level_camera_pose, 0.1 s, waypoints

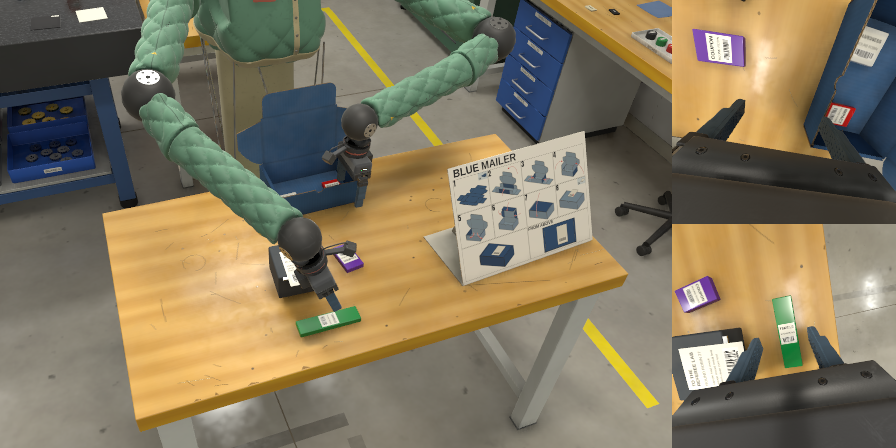R 27 1071 915, 31 94 14, 38 1 -93, 63. L 77 1058 1265, -6 100 -2, -40 -1 92, 103. Base. Camera 1177, 3 68 73, 100 -4 0
R507768479531594514538501407063 L519765566494600498460499592103 B500500500

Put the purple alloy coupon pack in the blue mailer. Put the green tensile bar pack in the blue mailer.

L521764552484598492457500590107
